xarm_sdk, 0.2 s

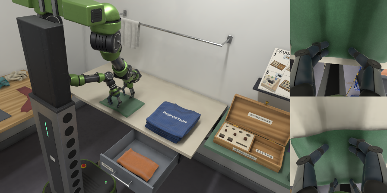R 603 30 829, 0 0 -100, 2 -100 0, 51, tips 0 -34 146, 12 34 147, -12 33 147. L 422 22 830, -1 -1 -100, 6 -100 0, 50, tips 0 34 145, 12 -33 146, -12 -33 146. Base. Camera -682 -958 1854, 72 45 -53, 57 -81 8
right.set_servo_cartesian([603.3, 30.3, 829.4, 179.9, 0.0, 1.2])
right.set_gripper_position(342)
right.move_thumb(0.0, -34.4, 145.9)
right.move_index(11.5, 33.5, 146.7)
right.move_middle(-11.5, 33.4, 146.5)
left.set_servo_cartesian([422.5, 21.6, 829.9, 179.7, 0.8, 3.6])
left.set_gripper_position(337)
left.move_thumb(0.0, 33.9, 145.2)
left.move_index(11.5, -33.0, 146.5)
left.move_middle(-11.5, -33.2, 146.2)
base.move(0.0, 0.0, 0.0)

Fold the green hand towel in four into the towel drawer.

right.set_servo_cartesian([603.7, 30.0, 820.1, 179.9, 0.0, 1.2])
right.set_gripper_position(344)
right.move_thumb(0.0, -34.2, 145.9)
right.move_index(11.5, 33.6, 146.7)
right.move_middle(-11.5, 33.5, 146.5)
left.set_servo_cartesian([422.4, 22.0, 820.5, 179.7, 0.7, 3.6])
left.move_thumb(0.0, 34.7, 145.1)
left.move_index(11.5, -33.0, 147.0)
left.move_middle(-11.5, -33.7, 146.8)
